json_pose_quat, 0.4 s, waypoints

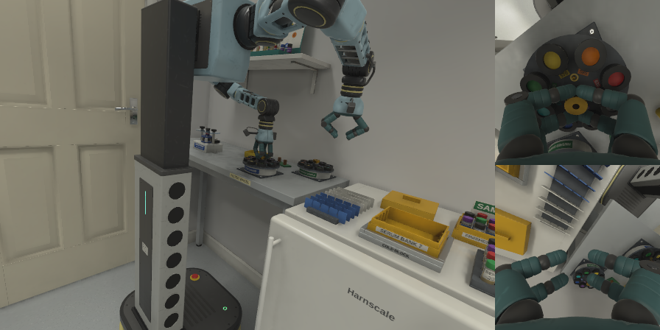R 270 -421 1048, 15 9 -98, -50 86 0, 24, tips 18 -20 109, 19 20 109, -19 20 109, -19 -20 109. L 281 -97 899, 0 0 -100, 51 86 0, 0, tips 19 5 108, 19 -9 109, -19 -3 108, -19 6 108. Base. Camera -475 -759 1130, 69 68 -25, 71 -69 11
{"right": {"position": [0.270, -0.421, 1.048], "rotation": [0.085, -0.259, 0.962, 0.022], "gripper": 0.024, "thumb": [0.018, -0.020, 0.109], "index": [0.019, 0.020, 0.109], "middle": [-0.019, 0.020, 0.109], "ring": [-0.019, -0.020, 0.109]}, "left": {"position": [0.281, -0.097, 0.899], "rotation": [0.001, -0.264, -0.965, 0.001], "gripper": 0.000, "thumb": [0.019, 0.005, 0.108], "index": [0.019, -0.009, 0.109], "middle": [-0.019, -0.003, 0.108], "ring": [-0.019, 0.006, 0.108]}, "base": [0.000, 0.000, 0.000]}

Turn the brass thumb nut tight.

{"right": {"rotation": [0.086, -0.266, 0.960, 0.022], "index": [0.019, 0.019, 0.109]}, "left": {"position": [0.280, -0.097, 0.898], "rotation": [-0.001, -0.267, -0.964, 0.001], "gripper": 0.039, "thumb": [0.019, 0.028, 0.112], "index": [0.019, -0.028, 0.112], "middle": [-0.019, -0.029, 0.112], "ring": [-0.019, 0.028, 0.111]}, "base": [0.001, 0.000, 0.000]}
